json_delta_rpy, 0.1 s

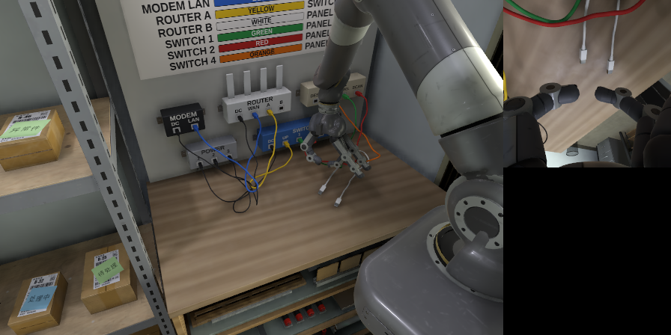R 551 -193 121, -15 11 -98, -94 -34 10, 21, tips 0 -23 158, 30 125 157, 0 21 160, -30 125 157. Base. Camera 2 438 711, 68 -44 -59, -56 -82 -4

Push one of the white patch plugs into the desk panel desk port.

{"arm": {"position": {"x": -0.3, "y": -1.4, "z": -1.9}, "rotation": {"roll": 0.1, "pitch": -0.1, "yaw": 0.4}}}
